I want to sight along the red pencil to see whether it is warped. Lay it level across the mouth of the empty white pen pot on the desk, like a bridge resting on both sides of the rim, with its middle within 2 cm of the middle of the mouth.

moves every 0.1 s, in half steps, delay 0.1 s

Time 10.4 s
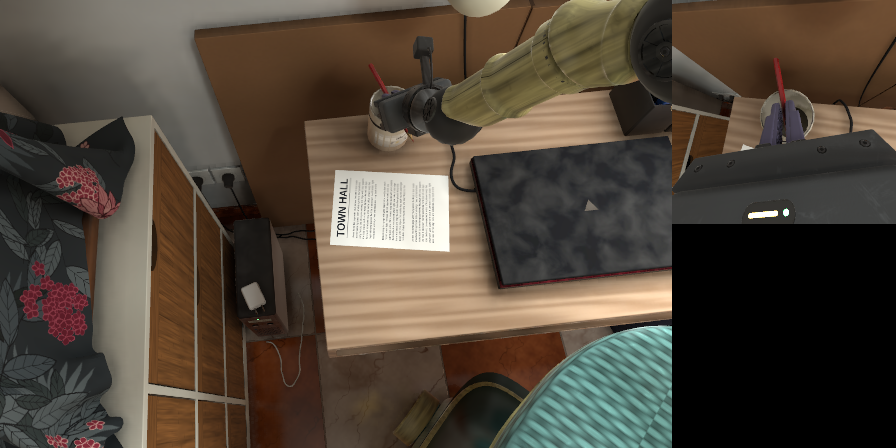C569 R518685380473573563592500540007e565575316

R502498499497500499531
R503484496e494484489
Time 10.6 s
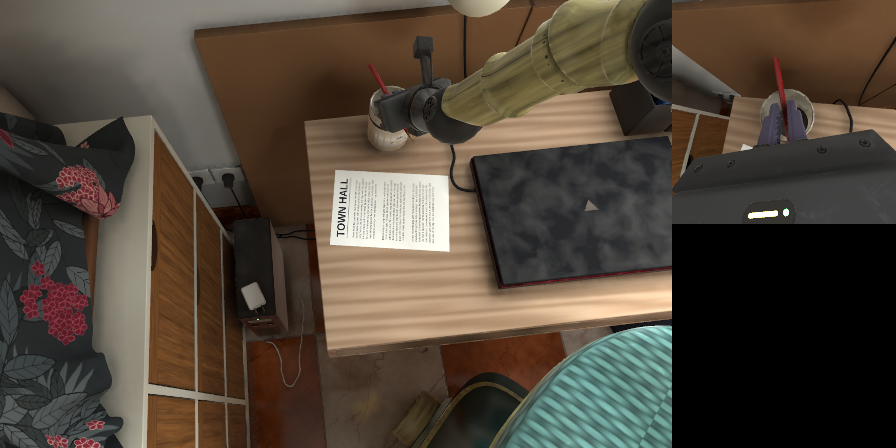C569 R518686380473574562592500540022e565575316

R503466489500500500523e496468484
R507450476e506450477
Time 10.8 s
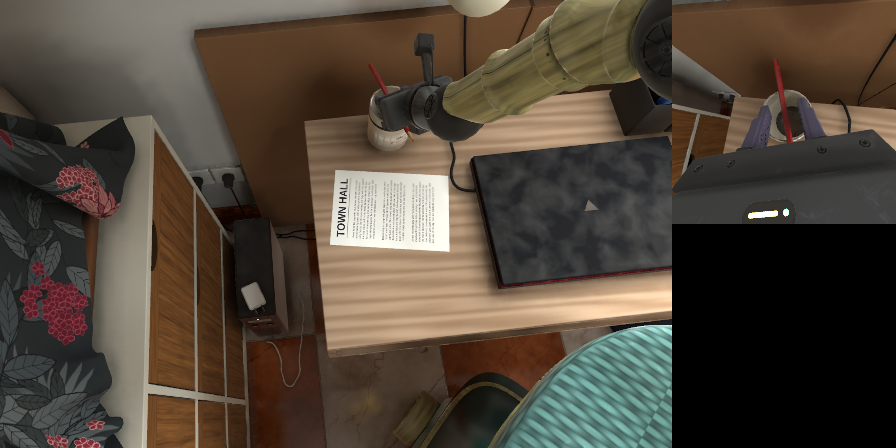C569 R518683379473574562592500540048e565573315

R516438466500502500517e514436470
R521436459e516434466
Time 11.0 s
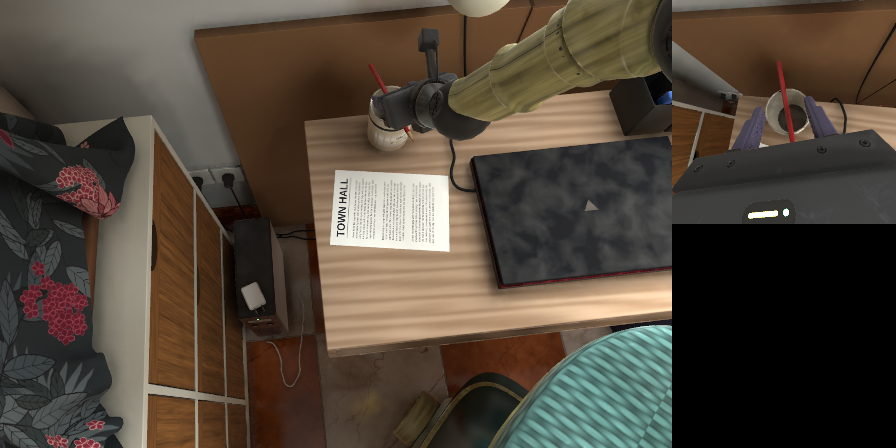C569 R519677376473574562592500540066e565568313

R519442456500500500507e519438467
R514458463e514456475
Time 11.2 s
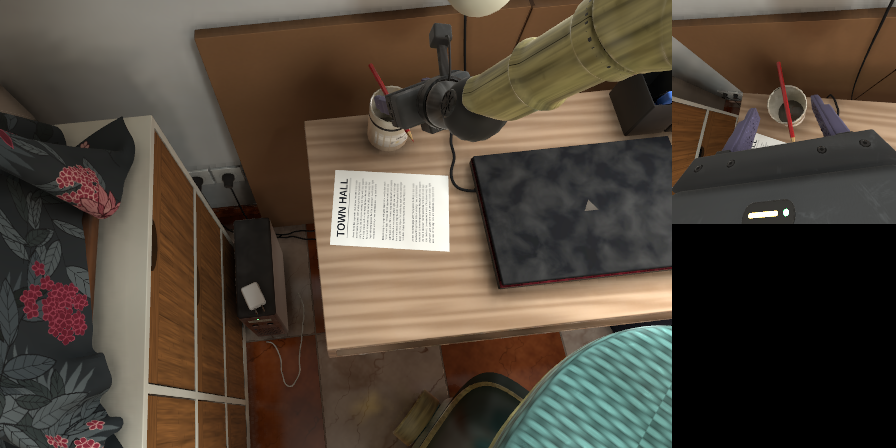C569 R521672373473574562592500540072e567560309

R510474476
R506488490
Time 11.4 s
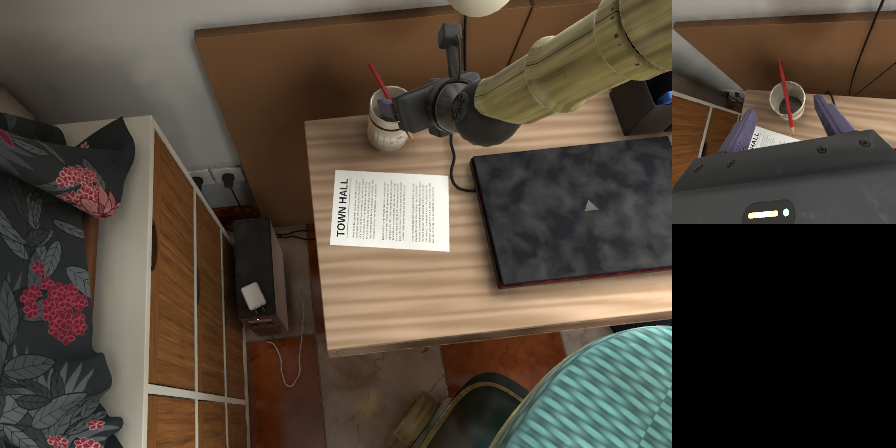C569 R523666368473573562592500540079e569555306

hold
hold
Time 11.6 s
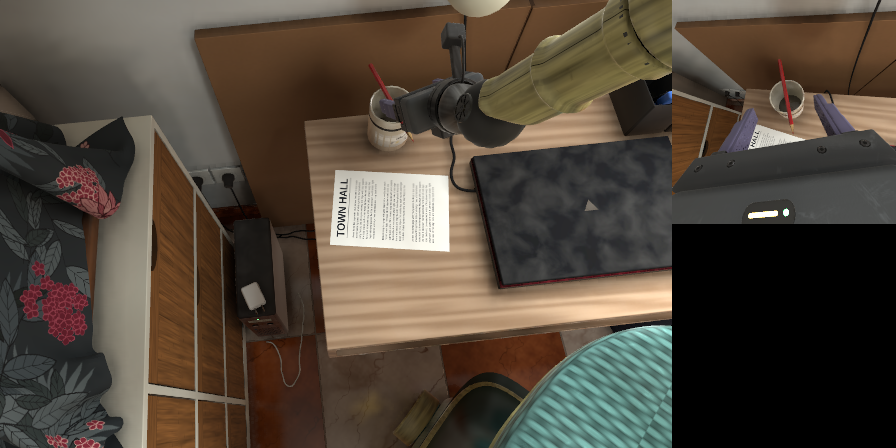C569 R524665367473574562592500540079e570553305

hold
hold
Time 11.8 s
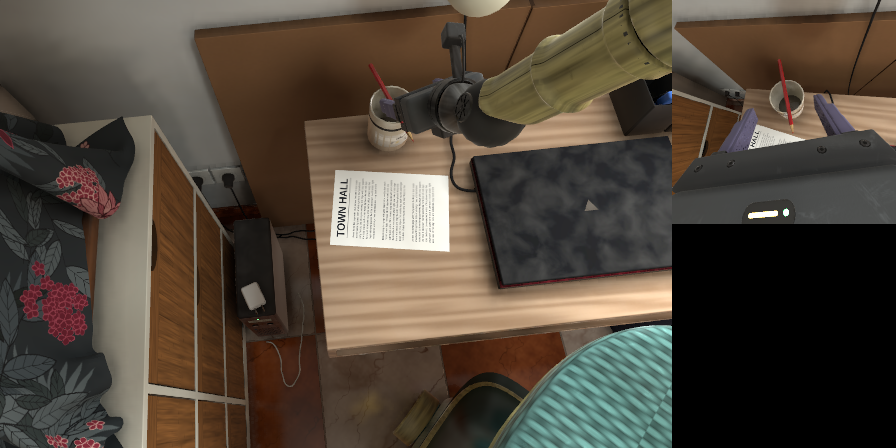C569 R524665367473574562592500540079e570553305

hold
hold
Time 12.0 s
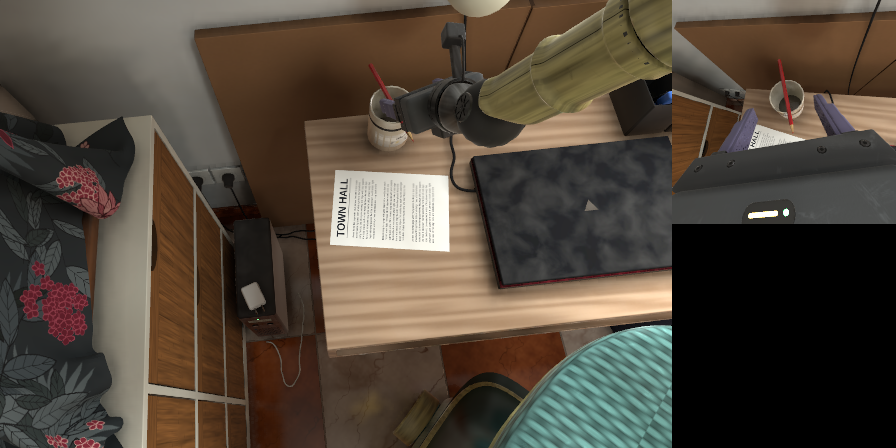C569 R524665367473574562592500540079e570553305

hold
hold
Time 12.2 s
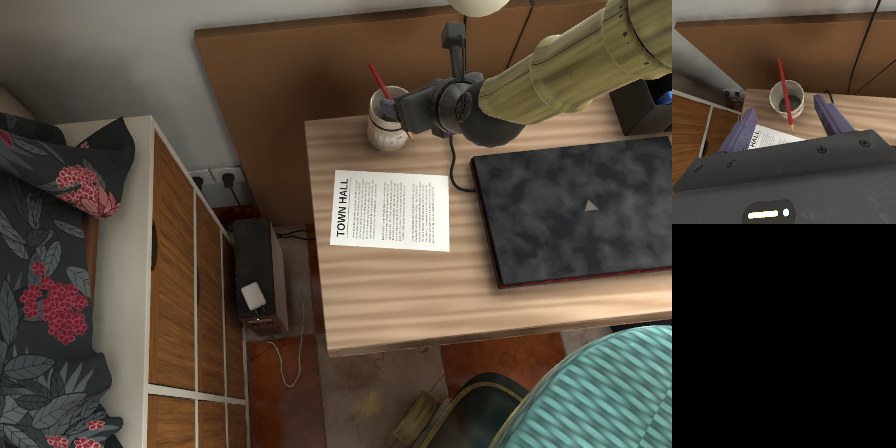C569 R524665367473574562592500540079e570553305

done
